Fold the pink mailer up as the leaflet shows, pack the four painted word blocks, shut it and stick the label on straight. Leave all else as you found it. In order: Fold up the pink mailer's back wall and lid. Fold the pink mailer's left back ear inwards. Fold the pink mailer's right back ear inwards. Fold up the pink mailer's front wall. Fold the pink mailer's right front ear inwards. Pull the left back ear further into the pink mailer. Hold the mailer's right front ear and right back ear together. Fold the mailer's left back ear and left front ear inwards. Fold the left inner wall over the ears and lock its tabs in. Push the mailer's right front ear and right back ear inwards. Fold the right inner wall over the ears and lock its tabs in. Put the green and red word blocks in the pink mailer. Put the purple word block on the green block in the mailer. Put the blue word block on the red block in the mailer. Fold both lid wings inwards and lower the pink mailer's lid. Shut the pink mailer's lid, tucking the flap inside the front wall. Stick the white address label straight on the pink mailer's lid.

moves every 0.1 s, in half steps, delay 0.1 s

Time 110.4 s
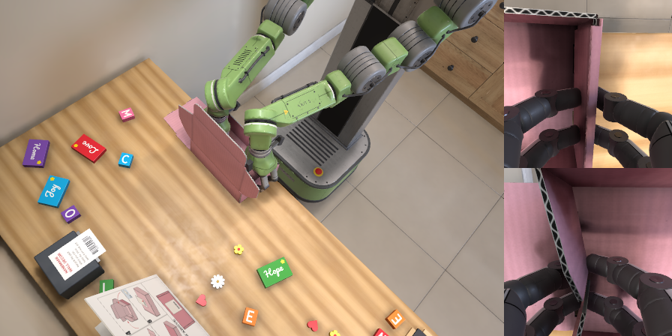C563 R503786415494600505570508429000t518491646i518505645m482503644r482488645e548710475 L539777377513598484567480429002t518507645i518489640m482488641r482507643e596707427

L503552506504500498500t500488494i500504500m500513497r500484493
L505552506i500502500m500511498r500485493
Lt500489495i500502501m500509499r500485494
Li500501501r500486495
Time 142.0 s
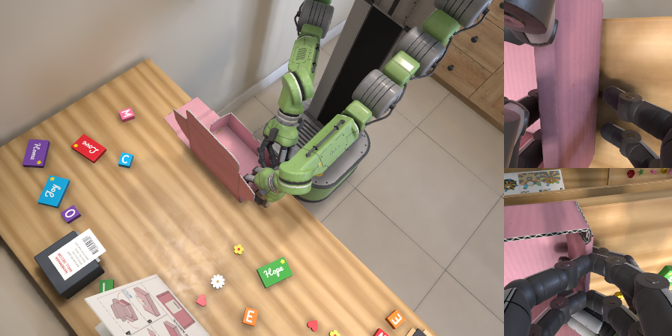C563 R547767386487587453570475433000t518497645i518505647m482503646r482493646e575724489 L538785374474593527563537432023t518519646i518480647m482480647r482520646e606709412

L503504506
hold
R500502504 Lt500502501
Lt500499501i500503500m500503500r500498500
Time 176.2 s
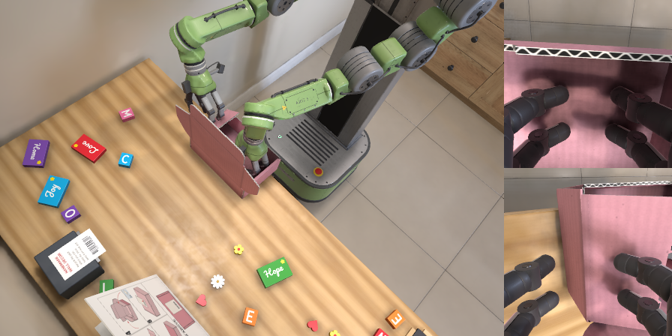C563 R500767422527588462562454437050t518465646i518531645m482535647r482465646e542712495 L531786397500600499572500431034t519526645i518476645m482477645r482524645e598714433

Ri500509502
hold
hold
R507510491508498503500
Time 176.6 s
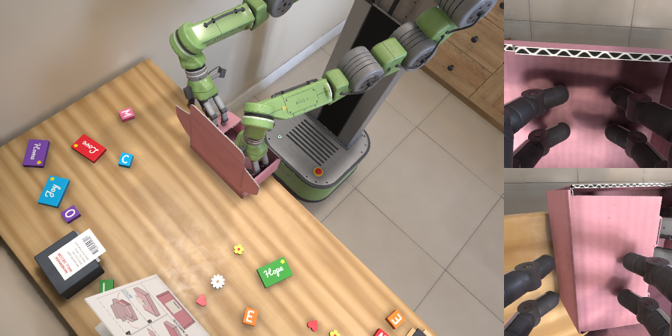C563 R501768421528588462562453437058t518465646i518538647m482535647r482465646e542712495 L531786397500600499572500431034t519526645i518476645m482477645r482524645e598714433

R512516485517498506500i500502500
R514518480519496508500i500501500
R512520481519496510500i500500501
R510518485520498514500i500497500m500501500
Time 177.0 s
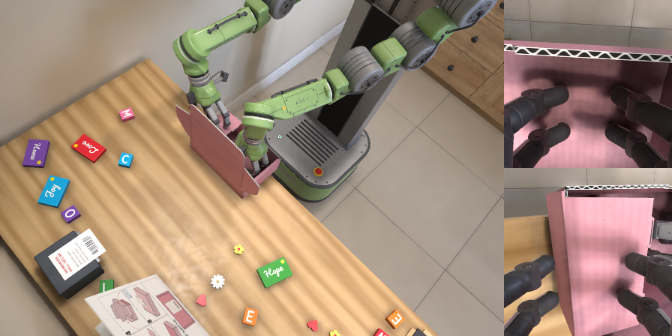C563 R503771419525593472565462434059t518465646i518540647m482535647r482465646e542710489 L531786397500600499572500431034t519526645i518476645m482476645r482524645e598714433

R509518489522500518500i500496499
R505518491522500520500
R505518491520500520500t500502500i500497499m500497499r500503500
R501518494516500516500t500504500i500495500m500495500r500505500
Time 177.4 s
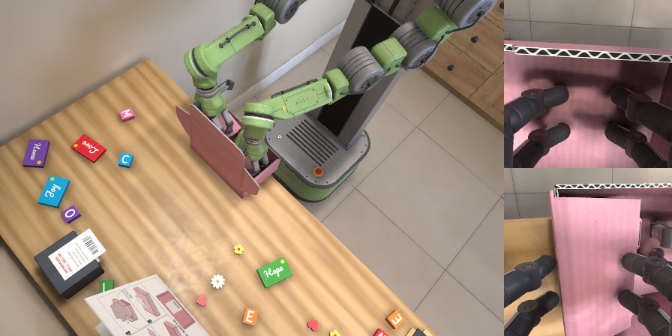C563 R505775418512599488569483430055t518465646i518536646m482535646r482465647e546710484 L531786397500600499572500431034t519526645i518476645m482476645r482524645e598714433

R500520498512500513500t500504500m500495500
R498520500511500511500t500499500i500495500m500499500r500499500
R496522500511500511500t500504499i500494499m500494499r500507499
R496522500511500509500t500506499i500492498m500492498r500509498
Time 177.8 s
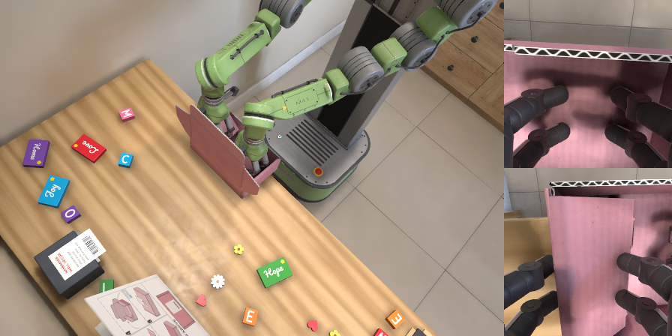C563 R504778418504600496570495429048t518467646i518531646m482531646r482468646e548710482 L531786397500600499572500431034t519526645i518476645m482476645r482524645e598714433

R494522503509500507500m500493499
R494520503t500505500i500493499m500493499r500507499
R494518503t500503500
R494514503
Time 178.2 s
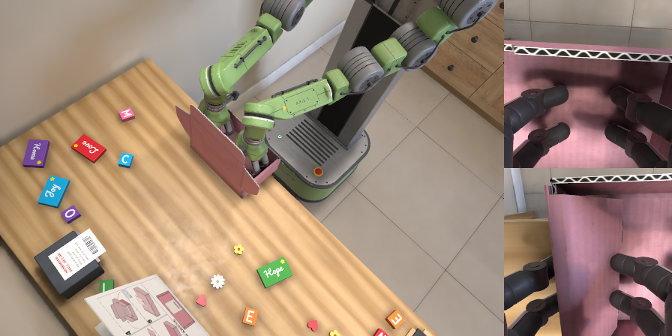C563 R504781419500600500570500429035t518474646i518525645m482525645r482475645e548711481 L531786397500600499572500431034t519526645i518476645m482476645r482524645e598714433

R494514503t500505499i500493499m500493499r500507499
R494510503498500498500r500507499
R494506503495500494500t500505499i500494499m500494499r500507499
R494504503493500493500t500505499i500493499m500493499r500508498
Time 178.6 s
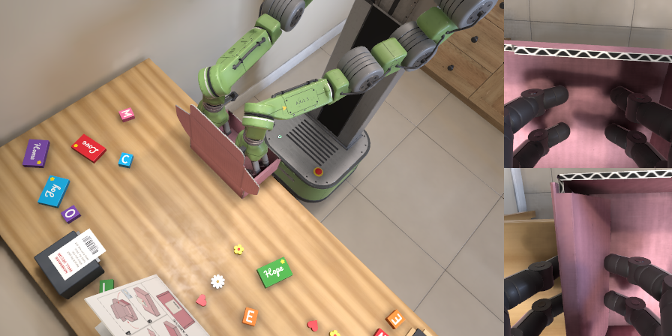C563 R503783420501600499570498429025t518479645i518520644m482520644r482480645e547712482 L531786397500600499572500431034t519526645i518476645m482476645r482524645e598714433

R494504503493500493500t500505499i500492498m500492498r500509498
R494502503493500493500t500505499i500490498m500490498r500509498
R494502503493500493500t500505499i500489497m500488497r500510498
R494502503491500491500t500505499i500488496m500487496r500510497
